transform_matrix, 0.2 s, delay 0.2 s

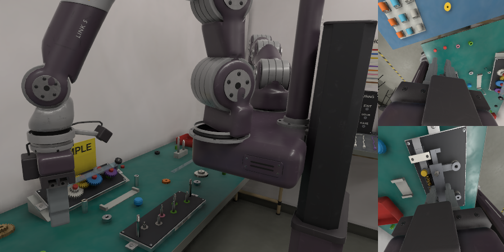R 260 -593 57, 0 0 -100, -100 0 0, 23. L 237 453 177, 0 0 -100, 89 -45 0, 20. Base. Camera -172 704 450, 50 -83 -24, -85 -52 4
right matrix: 0.003 -1.000 -0.002 0.260 -1.000 -0.003 0.001 -0.593 -0.001 0.002 -1.000 0.057; gripper: 0.023
left matrix: 0.452 0.892 0.000 0.237 0.892 -0.452 -0.001 0.453 -0.001 0.000 -1.000 0.177; gripper: 0.020
base: 0.000 0.000 0.000

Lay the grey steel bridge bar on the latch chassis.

right matrix: 0.001 -1.000 -0.003 0.260 -1.000 -0.001 0.002 -0.595 -0.002 0.003 -1.000 0.056; gripper: 0.013
left matrix: 0.452 0.892 0.000 0.236 0.892 -0.452 -0.001 0.453 -0.001 0.000 -1.000 0.177
